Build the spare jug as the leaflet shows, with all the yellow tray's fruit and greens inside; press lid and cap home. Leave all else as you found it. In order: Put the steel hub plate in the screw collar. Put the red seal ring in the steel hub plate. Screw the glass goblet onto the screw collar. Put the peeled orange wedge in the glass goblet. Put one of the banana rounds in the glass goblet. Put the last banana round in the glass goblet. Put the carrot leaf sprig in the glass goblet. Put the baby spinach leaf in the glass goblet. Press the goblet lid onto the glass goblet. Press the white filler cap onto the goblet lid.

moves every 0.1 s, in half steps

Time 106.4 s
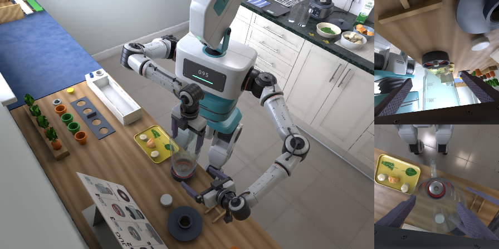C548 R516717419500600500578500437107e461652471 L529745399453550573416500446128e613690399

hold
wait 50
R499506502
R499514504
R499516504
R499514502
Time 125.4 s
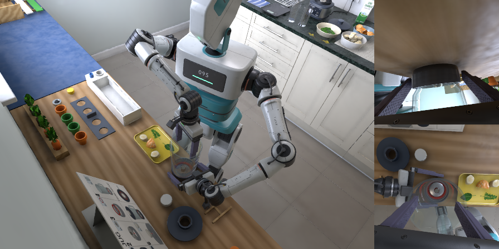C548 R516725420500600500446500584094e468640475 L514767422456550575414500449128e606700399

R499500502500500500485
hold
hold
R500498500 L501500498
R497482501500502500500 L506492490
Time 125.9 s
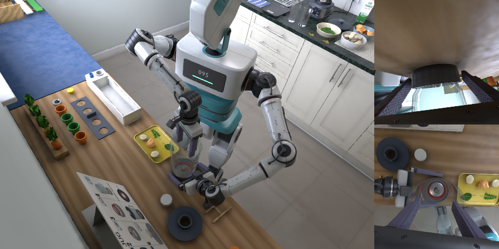C548 R516724420500600500446500584079e467639475 L514766422455549574415500448128e606700399

R493462506500506500472 L514482475
R483442517500510500500 L524470460
R470434529500514500500 L529460451
R450452545500516500500 L530452449
R434480560502516501500e442472561 L529452453
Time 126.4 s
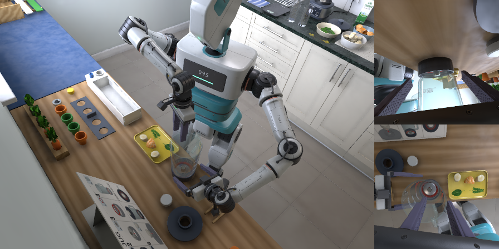C548 R507711428500600499456501590051e461633484 L521756410455550574415500448128e610695399

R425496567502516501500e437478568 L523464464
R424498569502514501500e436488572 L513476473498502499460
R424500569502514501500e437494574 L503488471488510498460
R425502567502516501500e443498576 L496496460475520497460
R425508567502516501500e446506578 L495500447465528497460
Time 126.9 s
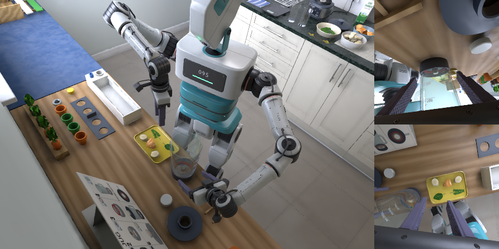C548 R486711447500600499470501595051e443629505 L524752400463560571410495457091e606690397

R431520563502516501500e451514571 L495500436456530496476
R454550542502516501500e466518538 L493498429453532495500
R478582519502516501500e481522499 L492496426455534494500
R492598505502516501500e490524475 L491498424457532494500
R499600502502516501500e495524464 L490498421456530496500
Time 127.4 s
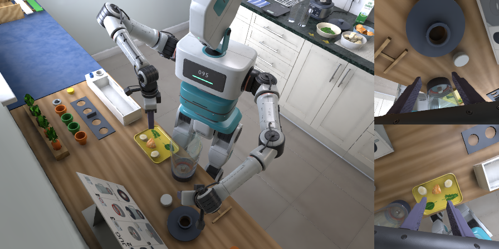C548 R477730455500600500485500599051e434635512 L521751380485586548401488491078e588681397

R502594501500514500500 L489496417455532495500
R500586500500512500500e486544465 L488496414453532495500
R498566499500510500500e485542473 L490502425455532495500
R500542500498506499500 L493508441455532495500
R502520501 L497510464463528496500
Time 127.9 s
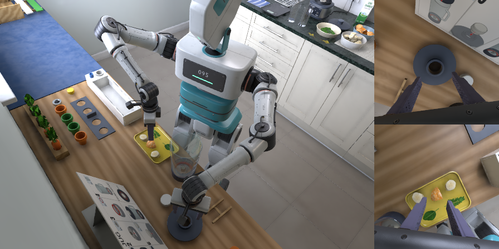C548 R477748455500600500494500600051e432644503 L519751360499599510403496526078e579674398

L498510482473520498500
L498508493483510500500
hold
hold
hold
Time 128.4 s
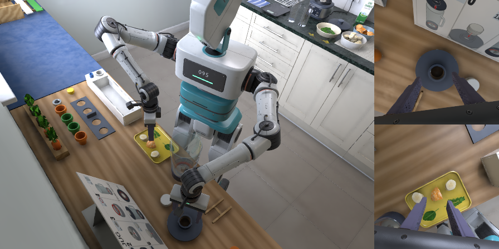C548 R477749455500600500494500600051e432644503 L519752359500600500405500533078e582672398

R498516499
R498536499e492528486
R498552499e486548482
R496560499e484558481
R498558499e484556485
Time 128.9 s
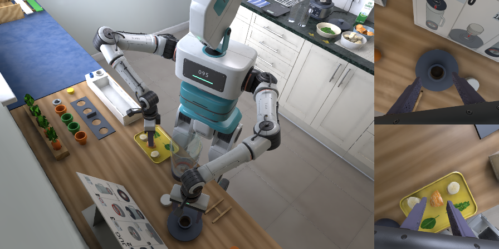C548 R476761455500600500494500600051e429653499 L519752359500600500405500532078e582672398

R500552500e490544488
R500540500e495534490
R500526500e496526494 Le496494500
R500512500e496516499
R500504500
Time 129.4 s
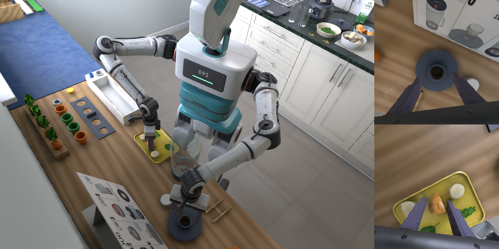C548 R476769455500600500494500600051e428662497 L519752359500600500405500532078e582671398

hold
R500500500500500500497
R500500500500500500496
hold
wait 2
R500498500500500500497
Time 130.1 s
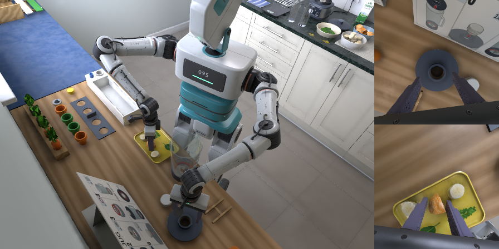C548 R476769455500600500494500600047e428662497 L519752359500600500405500532078e582671398

hold
R500500500500500500497
hold
R500500500500500500497
hold
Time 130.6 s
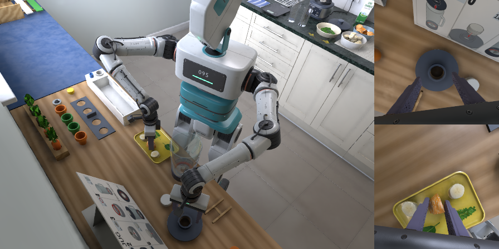C548 R476769455500600500494500600038e428662497 L519752359500600500405500532078e582671398

R500500500500500500497
hold
R499502502502500501497
hold
R500502500500500500500
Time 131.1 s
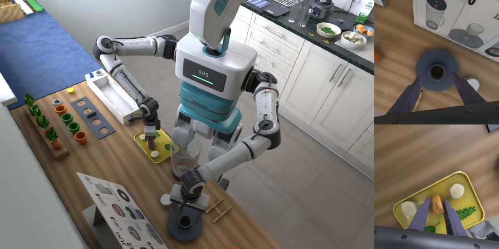C548 R476769455500600500494500600034e428662497 L519752359500600500405500532078e582671398

hold
hold
R500482500
R500458500
R500432500
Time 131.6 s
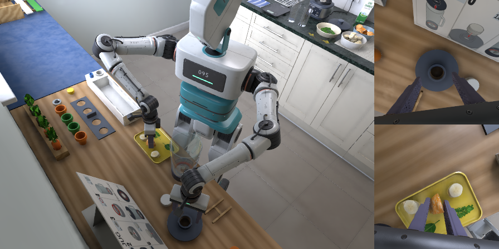C548 R476764455500600500494500600033e427660499 L519752359500600500405500532078e582671398

R500412500
R500400500e505448532
R500396500e507448533
R500396500e507456533
R500398500e508460529
